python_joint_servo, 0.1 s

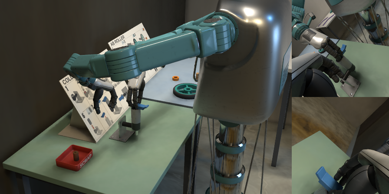R joints 60 4 -82 84 69 -56 -17, 363 137 176, 0 0 -100, -1 100 0, 21, tips 15 27 125, 21 64 125, 4 63 126. L joints 81 55 -99 82 125 -69 -92, 424 278 208, 0 0 -100, 30 96 0, 51, tips 15 -14 124, 21 -80 125, 4 -80 125. Torso joints 480. Base. Camera -300 1354 886, 41 -80 -44, -89 -45 -1
right.servo_j([1.055, 0.071, -1.423, 1.460, 1.197, -0.976, -0.292])
right.gripper.move(0.021)
right.move_thumb(0.015, 0.027, 0.125)
right.move_index(0.021, 0.064, 0.125)
right.move_middle(0.004, 0.063, 0.126)
left.servo_j([1.416, 0.962, -1.720, 1.434, 2.184, -1.209, -1.614])
left.gripper.move(0.051)
left.move_thumb(0.015, -0.014, 0.124)
left.move_index(0.021, -0.080, 0.125)
left.move_middle(0.004, -0.080, 0.125)
torso.move(0.480)
base.move(0.000, 0.000, 0.000)

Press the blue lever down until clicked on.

right.servo_j([1.067, 0.075, -1.417, 1.474, 1.201, -0.990, -0.281])
right.gripper.move(0.030)
right.move_thumb(0.015, 0.022, 0.125)
right.move_index(0.021, 0.070, 0.125)
right.move_middle(0.004, 0.070, 0.126)
left.gripper.move(0.052)
left.move_index(0.021, -0.080, 0.126)
left.move_middle(0.004, -0.079, 0.125)
